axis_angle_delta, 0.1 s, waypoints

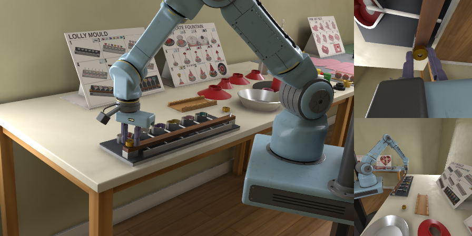R 525 146 844, 0 1 -100, -99 15 1, 27. Base. Camera 145 1149 1303, 22 -91 -34, -96 -26 7

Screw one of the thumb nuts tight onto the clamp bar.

position: 0.0 -0.2 0.0; rotation: 0.00 0.00 -1.00 10.2; gripper: 2.0
base: 0.0 0.0 0.0
